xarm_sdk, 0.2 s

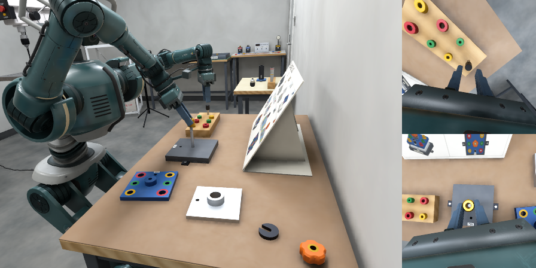R 385 39 121, 47 12 -87, 26 -97 1, 25. L 362 375 107, 0 0 -100, -50 87 0, 30. Base. Camera 658 -741 395, -27 89 -37, 96 26 -7
right.set_servo_cartesian([385.2, 38.8, 120.6, 179.5, -29.0, 15.2])
right.set_gripper_position(194)
left.set_servo_cartesian([362.2, 374.9, 107.1, -179.8, 0.1, -150.1])
left.set_gripper_position(234)
base.move(0.0, 0.0, 0.0)

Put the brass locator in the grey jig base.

right.set_servo_cartesian([385.1, 38.8, 104.8, 179.6, -28.9, 15.2])
right.set_gripper_position(0)
left.set_servo_cartesian([362.2, 374.8, 107.0, -179.8, 0.1, -150.1])
base.move(0.0, -0.1, 0.0)
